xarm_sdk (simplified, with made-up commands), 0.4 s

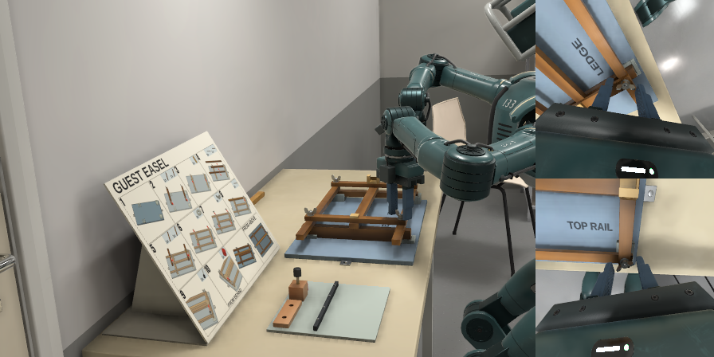R 351 -65 864, 0 0 -100, 27 -96 0, 39. L 356 234 862, -1 0 -100, -71 71 0, 39. Base. Camera 214 1632 1323, 30 -92 -26, -95 -29 -6
right.set_servo_cartesian([351.3, -64.5, 864.4, 179.9, 0.1, 15.6])
right.set_gripper_position(303)
left.set_servo_cartesian([355.7, 233.9, 861.9, 179.7, -0.2, -134.9])
left.set_gripper_position(304)
base.move(0.0, 0.0, 0.0)

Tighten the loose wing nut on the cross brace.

right.set_servo_cartesian([351.2, -64.5, 864.1, 180.1, 0.1, 67.6])
left.set_servo_cartesian([355.5, 233.9, 861.8, 179.7, -0.2, -82.4])
